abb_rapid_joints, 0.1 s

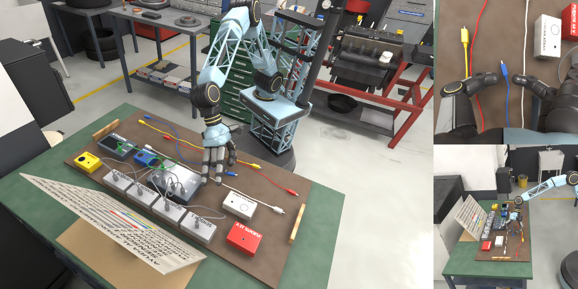R joints -6 32 28 87 19 52 -11, 694 452 43, -4 53 -85, 88 43 22, 23, tips 0 -24 158, 30 125 157, 0 22 160, -30 123 159. Torso joints 240. Base. Camera 1082 889 704, -44 -58 -68, -83 56 5
MoveAbsJ [-5.6,31.8,28.5,87.3,18.8,51.8,-11.0], vmax, fine, tool0;
g_MoveTo 23.2;
Set_thumb [0.0,-24.4,158.0];
Set_index [30.3,124.9,156.9];
Set_middle [0.0,22.0,159.9];
Set_ring [-30.3,122.6,158.9];
Set_torso [240.1];
Set_base [0.0,0.0,0.0];

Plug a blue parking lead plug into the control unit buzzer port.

MoveAbsJ [-5.6,31.3,28.5,86.4,18.7,53.2,-10.5], vmax, fine, tool0;
Set_thumb [0.0,-24.3,158.1];
Set_index [30.3,124.8,157.0];
Set_middle [0.0,22.1,159.9];
Set_ring [-30.3,125.0,156.7];
Set_base [-0.2,0.0,0.0];
